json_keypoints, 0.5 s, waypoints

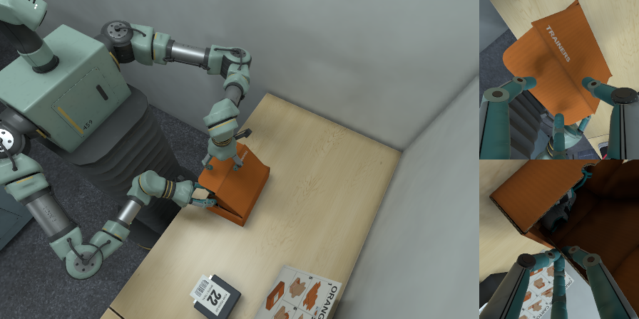R 477 23 138, 75 40 -52, 40 34 85, 0, tips 0 -6 146, 10 6 149, -5 3 145. L 461 134 253, -7 0 -100, 100 1 -7, 81, tips 0 49 147, 42 -24 147, -42 -24 147. Base. Camera 777 -198 1111, -28 38 -88, 84 53 -4
{"right": {"points": [386.6, -25.1, 199.9, 473.0, 20.0, 129.2, 481.1, 26.8, 146.2], "thumb": [0.0, -6.4, 145.9], "index": [10.3, 6.3, 148.9], "middle": [-4.7, 2.9, 145.2]}, "left": {"points": [469.7, 134.4, 372.4, 511.9, 134.6, 249.2, 411.1, 133.7, 256.1], "thumb": [0.0, 48.6, 146.8], "index": [42.2, -24.0, 146.7], "middle": [-42.1, -23.9, 146.8]}, "base": [0.0, 0.0, 0.000]}

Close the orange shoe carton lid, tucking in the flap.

{"right": {"points": [386.7, -25.0, 199.7, 470.5, 18.2, 123.6, 483.9, 28.9, 151.5], "thumb": [0.0, 7.1, 137.2], "index": [-13.7, -8.1, 131.4], "middle": [11.6, -6.7, 132.8]}, "left": {"points": [465.3, 126.2, 351.9, 507.3, 129.5, 228.6, 406.6, 121.2, 235.7], "thumb": [0.0, 49.1, 146.8], "index": [41.6, -24.0, 146.7], "middle": [-41.5, -23.9, 146.8]}, "base": [0.5, 0.7, 0.000]}
